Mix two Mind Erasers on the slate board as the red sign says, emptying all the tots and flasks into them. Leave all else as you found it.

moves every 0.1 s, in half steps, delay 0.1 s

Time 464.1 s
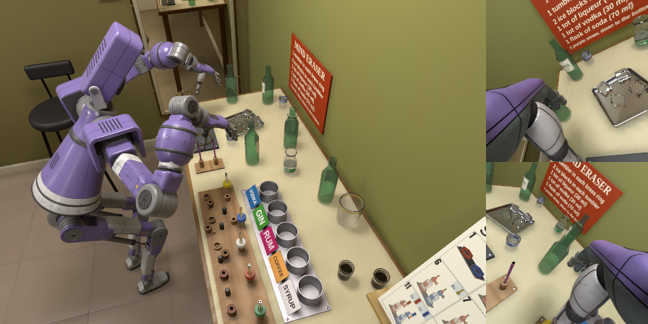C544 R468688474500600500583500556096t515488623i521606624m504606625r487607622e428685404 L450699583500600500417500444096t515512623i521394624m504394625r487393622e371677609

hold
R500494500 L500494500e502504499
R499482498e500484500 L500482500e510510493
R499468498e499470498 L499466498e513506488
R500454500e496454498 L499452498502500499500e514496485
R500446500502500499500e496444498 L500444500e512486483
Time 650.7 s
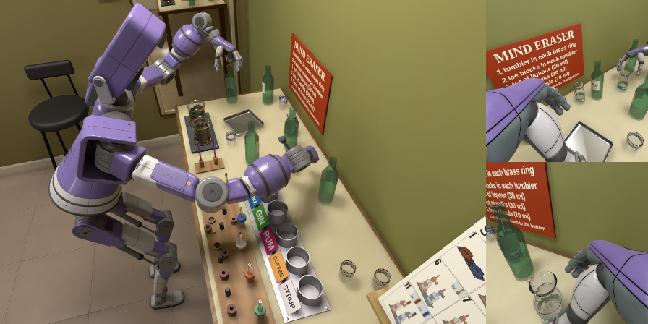C544 R542717478472581552588500547074t515502625i521591626m504591626r487591622e468684407 L475674580498591459400500506074t515498624i523409626m507409626r490460566e399681593

hold
R500500500m500499499
Rt500497500i499504500m500487497r500493499
Rt500492500i497509500m501465482r500475492
Rt500488499i495512499m501459463r501455470
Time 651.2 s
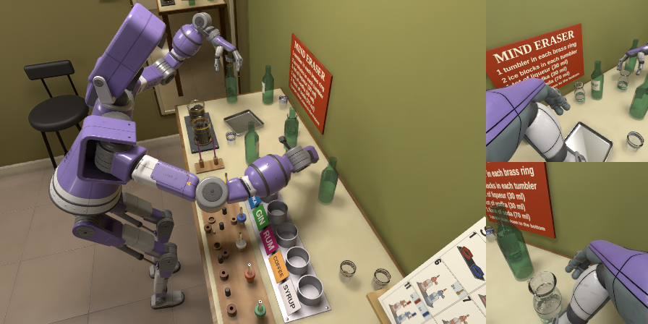C544 R542717478472581552588500547073t515500625i520594626m504582623r487586621e468684407 L475674580498591459400500506074t515498624i523409626m507409626r490460566e399681593

Rt501489498i496509498m502470455r503459451
Rt500494498m501488470r502478459
Ri499502499m501497487
Rm500500496r501499493
Rr500501496
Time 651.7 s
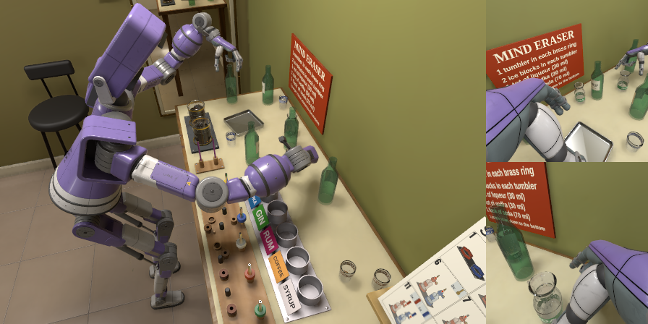C544 R542717478472581552588500547071t515488623i516605624m506543575r490539570e468684407 L475674580498591459400500506074t515498624i523409626m507409626r490460566e399681593

hold
hold
R496492498499496498500t500510502i499490502
R489484496499492496500t500515502i499485502
R476472491497486492500t500516501i500484501
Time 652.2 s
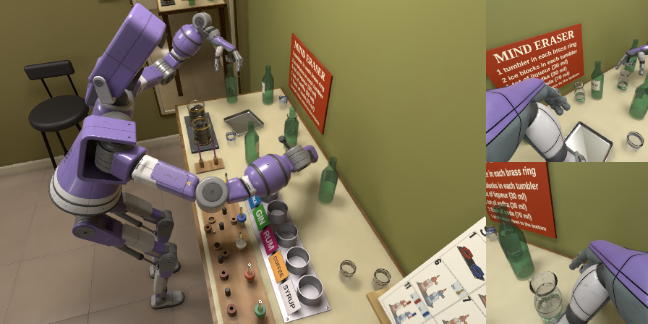C544 R541716478472581551587500549063t515493624i515599625m506544574r490540566e468684407 L475674580498591459400500506074t515498624i523409626m507409626r490460566e399681593

R459462488494480489500t500512500i500489500
R442450489493472488500t500511500i500489500
R430446490494468485500t500513500i500488500
R424444494492466483500t500513500i500489500
R419444498491466484500t500510500i500488500e487476460
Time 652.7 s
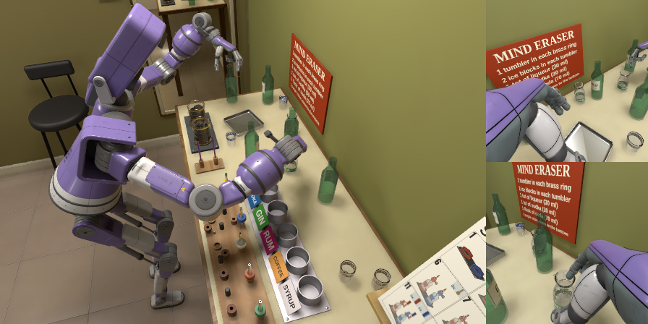C544 R527705475472587540574493567031t515515625i515578626m506544574r490540566e465681398 L475674580498591459400500506074t515498624i523409626m507409626r490460566e399681593

R414446504491464484500t500509500i500494500
R409450508494464485500t500502500i500494500
R404456514494466485500t500503500
R400458520491466484500t501502499i501495499
R397464526491466484500t501509498i501491498m500500498r500500498
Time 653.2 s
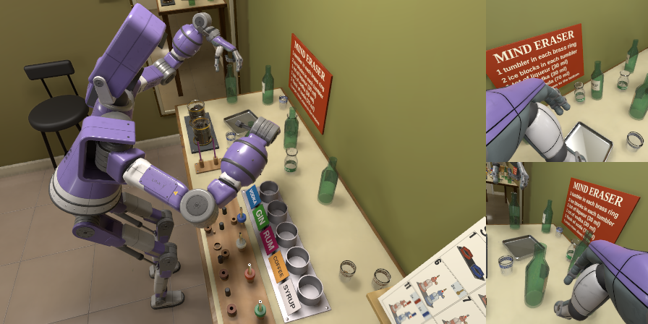C544 R504692476476594525549489586017t515524625i515568626m506544574r490540566e462677389 L475674580498591459400500506074t515498624i523409626m507409626r490460566e399681593

R394472532492464486500t500501500i500498500m500500501r500500499
R392482536492464486500t500503500i500497500m500500499r500500499e508486507
R393490537494466485500t500497501i499504501m500500501r500500501
R394498539494468485500
R390504540491466484500
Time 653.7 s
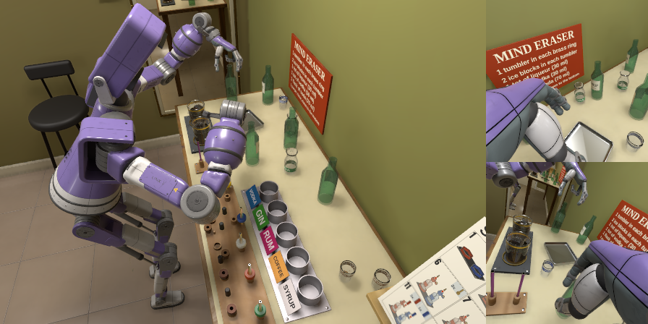C544 R477687485485598512519491598012t515528624i515565625m506544574r490540566e463673390 L475674580498591459400500506074t515498624i523409626m507409626r490460566e399681593

R394510539491466484500
R399518538492466486500i500501500
R409522532495470486500
R426522525496474488500
R450520517497482492500
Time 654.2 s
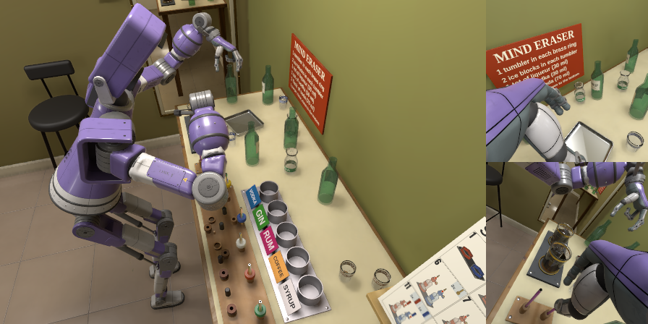C544 R451691494497600502490498599014t515526624i515567626m506544574r490541566e469673401 L475674580498591459400500506074t515498624i523409626m507409626r490460566e399681593

R470516510496488495500
R486508505
hold
R500500500
hold
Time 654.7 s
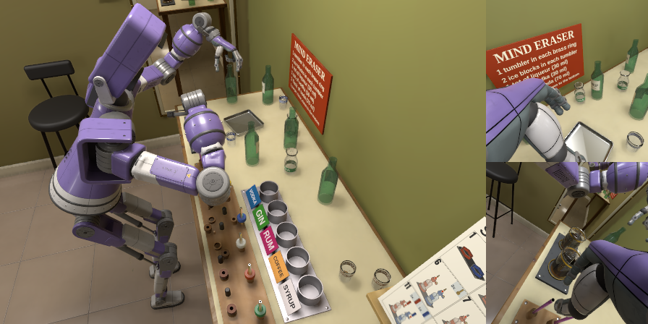C544 R446694496500600500482500598014t515526624i515567626m506544574r490541566e471674407 L475674580498591459400500506074t515498624i523409626m507409626r490460566e399681593

R500502500
R500510500
R502520499
R502536499
R502548499t500503500i500497500
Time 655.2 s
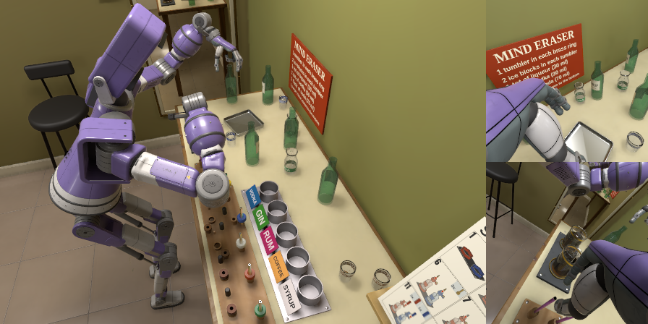C544 R446696495500600500483500598014t515526624i515567626m506544574r490541566e470676406 L475674580498591459400500506074t515498624i523409626m507409626r490460566e399681593

R499550498t500505500i500495500e489524486
R499540498t500505500i500495500e490518487
R500528500t499505500i500494500e494512492
R500518500t500504500i501494500
R500508500t500504500i501494500
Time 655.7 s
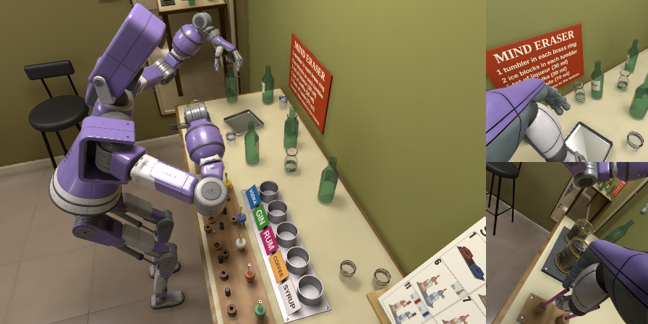C544 R446707495500600500482500598005t515532624i516560626m506544574r490541566e468681403 L475674580498591459400500506074t515498624i523409626m507409626r490460566e399681593

Rt500505500i501494500
Rt500505500i500494500
Rt500505500i500495499
Rt500503499
Rt501507497i502492497m500500497r500500497
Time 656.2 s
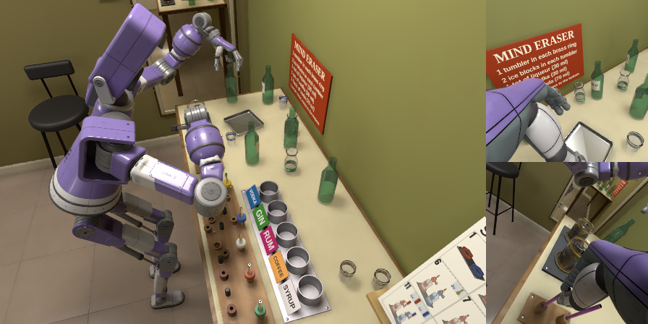C544 R446707495500600500483500598000t515536625i516554626m506544574r490541566e468682403 L475674580498591459400500506074t515498624i523409626m507409626r490460566e399681593

hold
Rt501509497i501491497m500500497r500500497
Rm500500497r500500497
hold
Rm500500497r500500497
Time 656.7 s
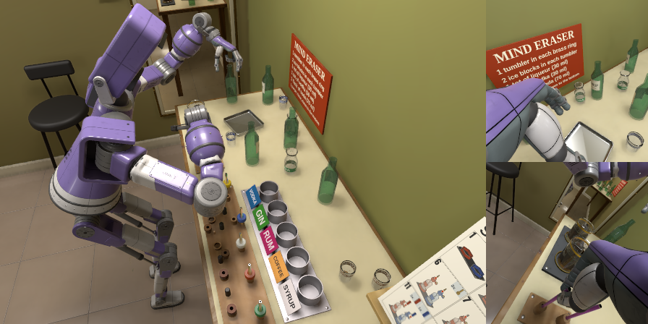C544 R446707495500600500483500598000t515537624i516553626m506544570r490541562e468682403 L475674580498591459400500506074t515498624i523409626m507409626r490460566e399681593

R500492500
R500478500m500500497r500501498
R501458502
R499444506
R496436521m500501498r500501498
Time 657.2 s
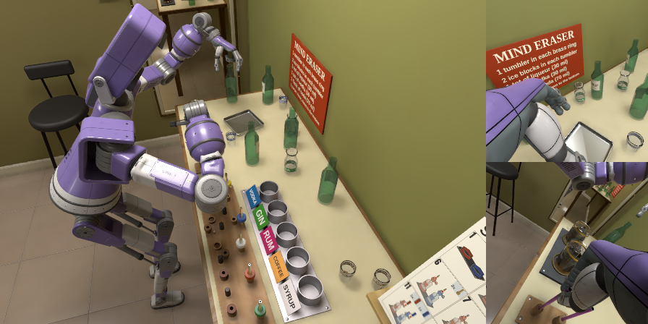C544 R446701495500600500483500598000t515537624i516553626m506544566r490542559e469679404 L475674580498591459400500506074t515498624i523409626m507409626r490460566e399681593

R495434536
R496432555
R497432570
R496442582 L500500500
R499452593
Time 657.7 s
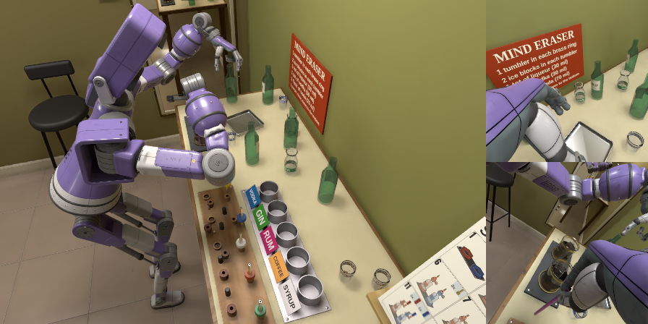C544 R445684508500600500482500598000t515537624i516553626m506545564r490542557e474668420 L475674580498591459400500506074t515498624i523409626m507409626r490460566e399681593

R498466598
R496476595
R494484586e489474576
R494490572e487478562
R495496551e490490540
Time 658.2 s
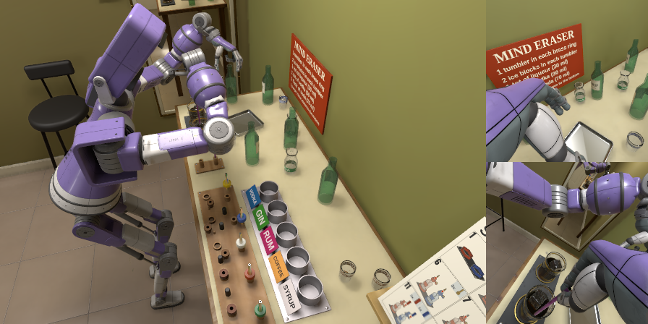C544 R444676533500600499482501598000t515537624i516553626m506545564r490542557e474659445 L475674580498591459400500506074t515498624i523409626m507409626r490460566e399681593

R498500531503498500500e494498525
R500502513
hold
hold
hold
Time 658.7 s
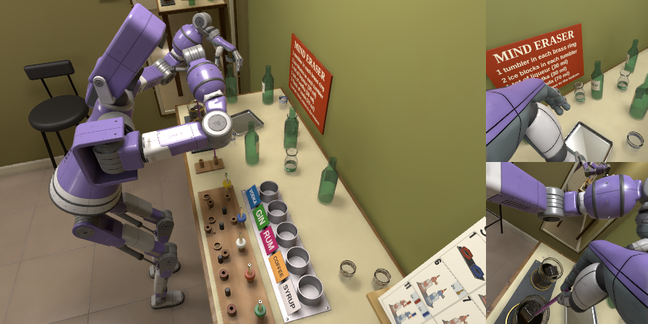C544 R444676538500600500482500598000t515537624i516553626m506545564r490542557e472658451 L475674580498591459400500506074t515498624i523409626m507409626r490460566e399681593

R495502494501502502500
R489504486504502502500
R484506475507500502500
R479510468510500503500
R485520476
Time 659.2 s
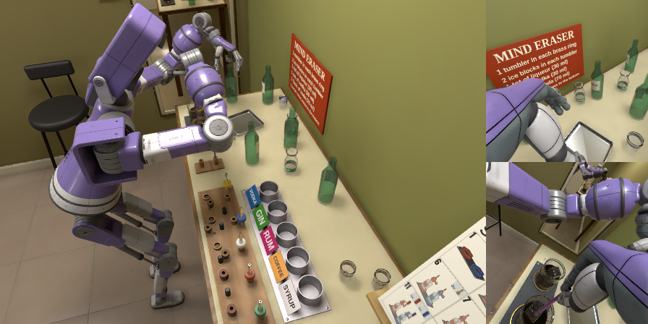C544 R441677535498600504482496598000t515537624i516553626m506545564r490542557e473659448 L475674580498591459400500506074t515498624i523409626m507409626r490460566e399681593

R493530490
R499536498
R501538502
R501538502
R501540502
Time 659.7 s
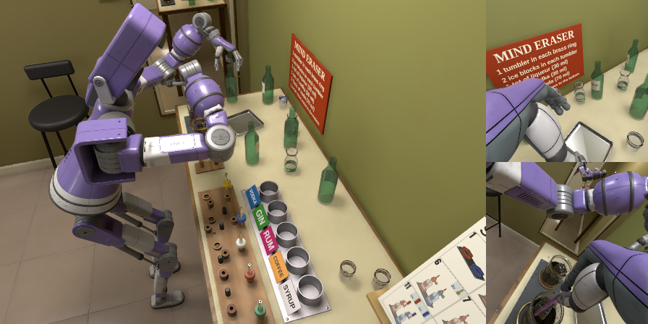C544 R440685533498600506482494598000t515537624i516553626m506545564r490542557e474666444 L475674580498591459400500506074t515498624i523409626m507409626r490460566e399681593

R501540502
R501540502
R501538502
R501536502
R503538500
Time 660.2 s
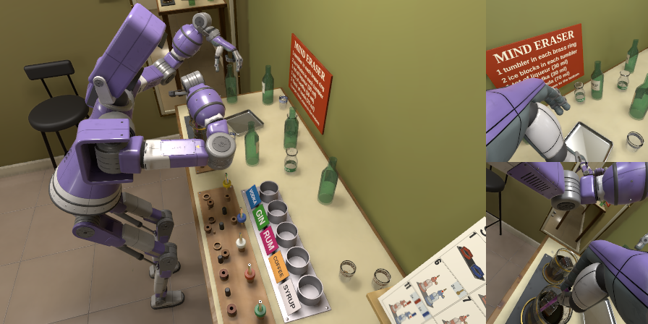C544 R440695533498600506482494598000t515537624i516553626m506545564r490542557e473672442 L475674580498591459400500506074t515498624i523409626m507409626r490460566e399681593

R501536502
R501524502
R500514500
R500506500
hold
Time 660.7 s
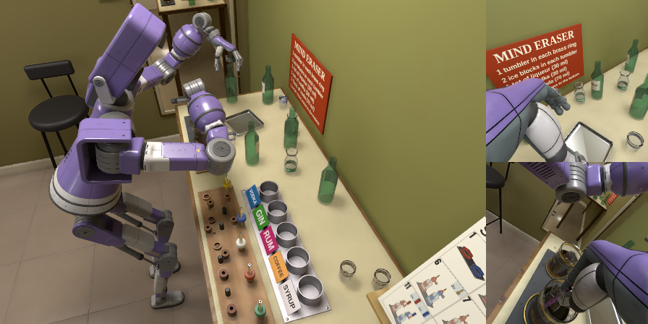C544 R440702534498600506482494598000t515537624i516553626m506545564r490542557e473677441 L475674580498591459400500506074t515498624i523409626m507409626r490460566e399681593

hold
R500500500t501506498i501494498
Rt500502499i500498499
Rt500499500i500501500
Rt500499500i500501500
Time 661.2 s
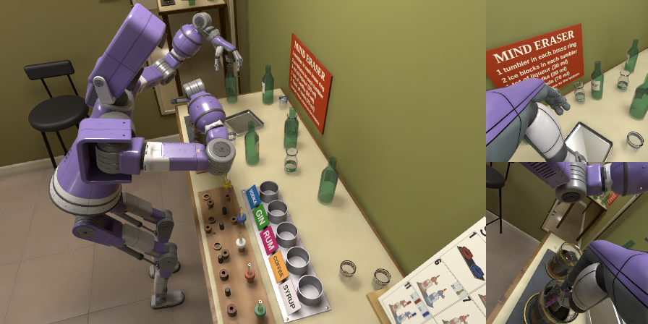C544 R440702534498600506482494598000t515536624i516554626m506545564r490542557e472677441 L475674580498591459400500506074t515498624i523409626m507409626r490460566e399681593

Rt500498500i500502500
Rt500498500i499502500
Rt500495500i499507500m500500502r500499501
Rt500491500i499511500m500499505r500499505
Rt500494500m500500504r500499505
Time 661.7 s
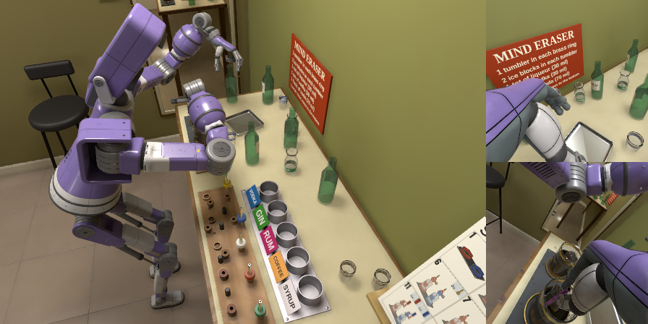C544 R440702534498600506482494598006t515531624i516559626m506545565r490542557e472677441 L475674580498591459400500506074t515498624i523409626m507409626r490460566e399681593

Rm500499506r500499506
Rm500499504r500499505
Rm500499504
Rm500500502
Rm500500502
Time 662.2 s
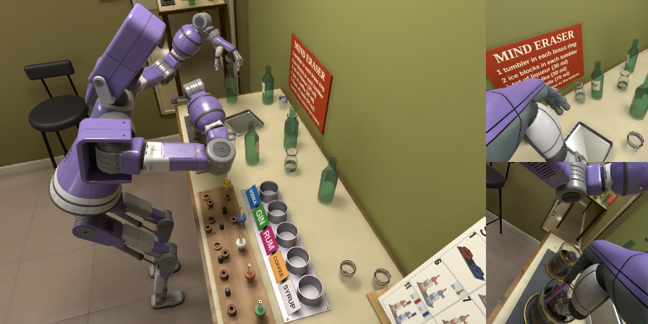C544 R440702534498600506482494598013t515527624i515567626m506543573r490540566e472677441 L475674580498591459400500506074t515498624i523409626m507409626r490460566e399681593

hold
hold
hold
hold
Lm500501499
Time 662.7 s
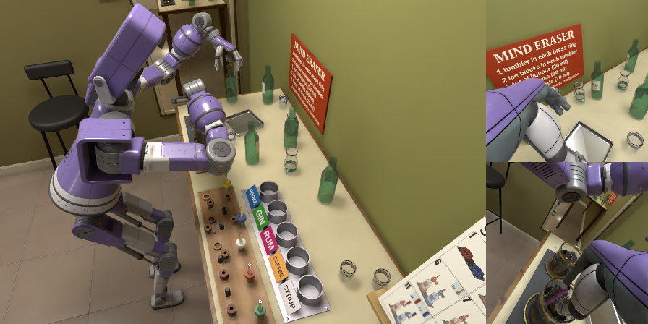C544 R440702534498600506482494598014t515527624i515567626m506543574r490540566e472677441 L475674580498591459400500506074t515498624i523409626m507409626r490460566e399681593

Lt500503500i498496500m499514496
Lt500509500i495490500m498536481
Lt501512499i494489499m499541463
Lt500511499i494491498m501529459
hold
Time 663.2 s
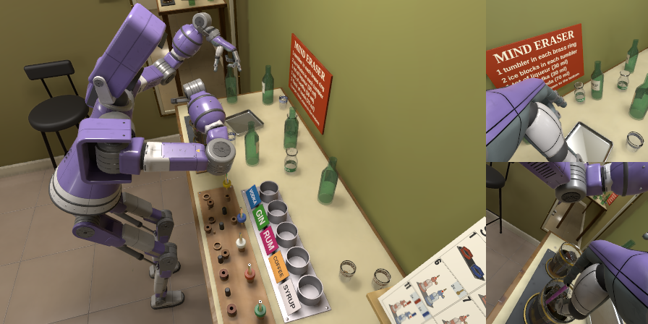C544 R440702534498600506482494598014t515527624i515567626m506543574r490540566e472677441 L475674580498591459400500506069t515508624i518398625m505451596r490460566e399681593

hold
Lt500501500m500501494
Lm500500496
hold
hold
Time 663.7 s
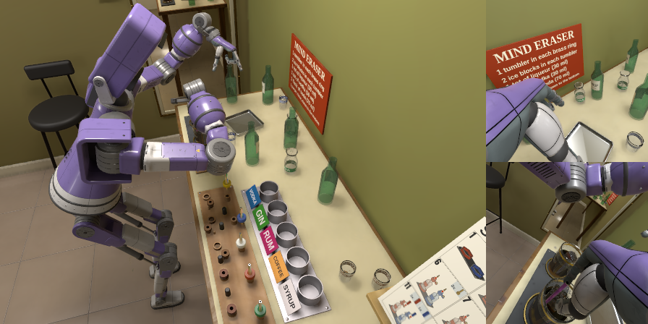C544 R440702534498600506482494598014t515527624i515567626m506543574r490540566e472677441 L475674580498591459400500506072t515512623i515394624m506457575r490460566e399681593

R500490500
R500476497
R502464493
R508462484 Lt500498501i500508502
R523468460e509478458 L498496491503498500500t500492502i500513502
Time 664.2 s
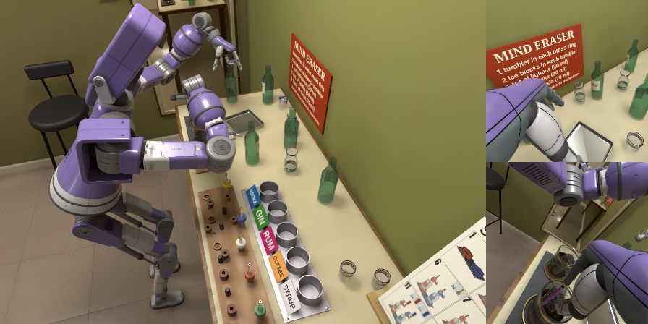C544 R440697533498600506482494598014t515527624i515567626m506543574r490540566e473675441 L475674580498591459400500506072t515512623i515395624m506457575r490460566e399681593

R534480435 L497494480504494502500t500488501i500516501
R546486414 L496492458507486502500t500487501i500512500
R549490401 L493492438511480504500i500510500
R551492397 L488490417514474505500i500511500
R551494397 L487492402516472505500t500497498i500511500e508476504
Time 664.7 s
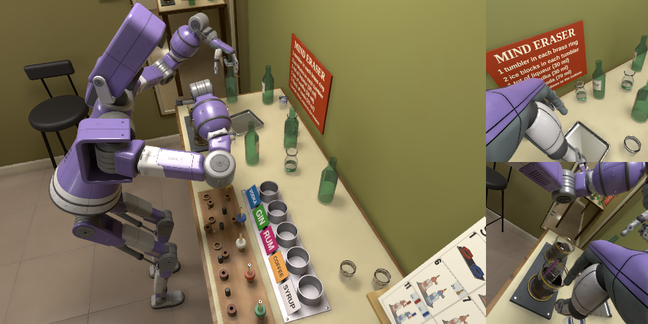C544 R451692513498600506482494598013t515527624i515567626m506543574r490540566e474673422 L473672570500594465400498495045t515496626i515416626m506457575r490460566e399682593

R552496399 L486498394516472505500t500493499i500511500e515460506
R552498399 L483502393515472506500t500490500i500511500e528450501
R550500400 L483508393512474506500t500489500i500506500e542448493
R553502401 L483514393511474504500t500489500i500504500e556442481
R556504401 L482524396511476504500t500490500e563442473
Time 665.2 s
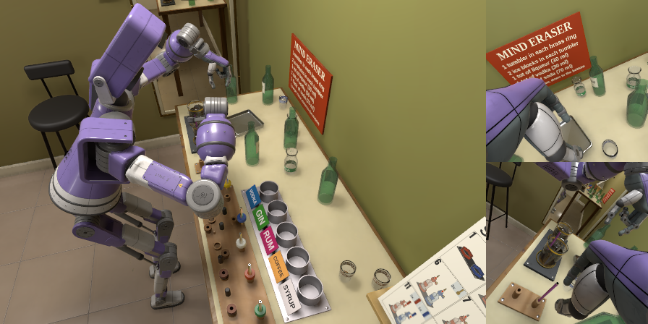C544 R464691486498600506482494598013t515527624i515567626m506543574r490540566e466674395 L469673543503598479405496470026t515485625i515431626m506457575r490460566e405672593

R560502400 L481530397511478504500t500501500i500503500e571438462
R559502401 L480538400511478504500t501494499i501509498m500500498r500500499e577438450
R560500406 L480544403511478504500t500498500i499500500m500500499r500500501e581438438
R554498415 L481550404512476506500t500495500i499497500r500500501e584436422
R547498425 L481552407512476506500i500499500e582436406
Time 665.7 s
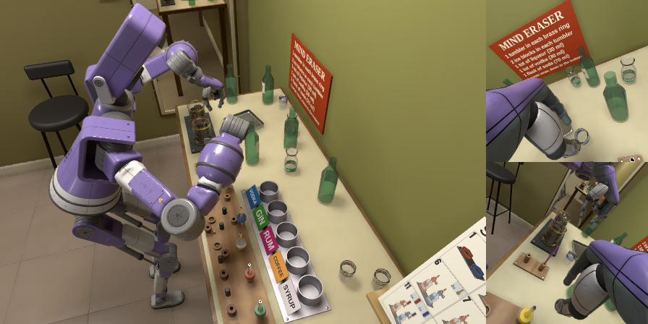C544 R479692460498600506482494598013t515527624i515567626m506543574r490540566e454672376 L464683517503600491413498450016t515477624i516436625m506457573r490460566e424656582

R533498448 L483546420511478504500t500497500i500498500m500500501e567438405
R519498468 L487540435508482504500e551452415
R508500487 L491532457505486504500e533470433
L495520474504492502500e519482458
L497510490501496502500e507490482
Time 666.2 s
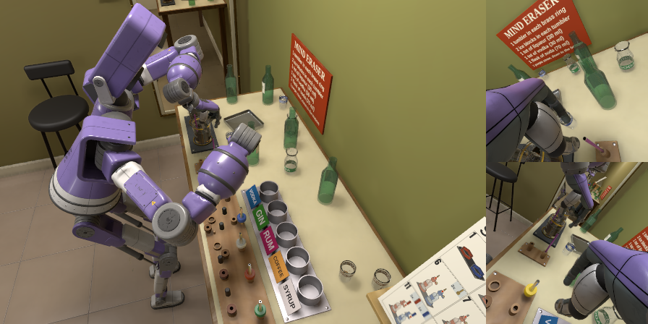C544 R485691450498600506482494598013t515527624i515567626m506543574r490540566e450670372 L460693500500600500423500436014t516474624i515433625m506457575r490460566e439642560

hold
R501498502 L500500500
hold
hold
L500508500e498494501
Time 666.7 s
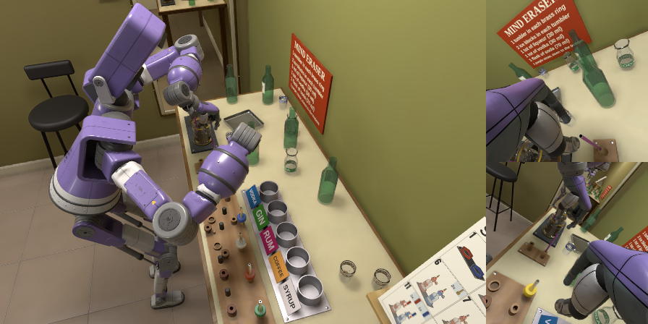C544 R485691450498600506482494598013t515527624i515567626m506543574r490540566e450670372 L460694499499600500424500436014t516474624i515433625m506457575r490460566e440641557

L500520500e499492498
L500536500e500494497
L502548499500500497500t500497500i500502500e504498492
L502548499t500495500i500505500e504494492
L500542500e502484489
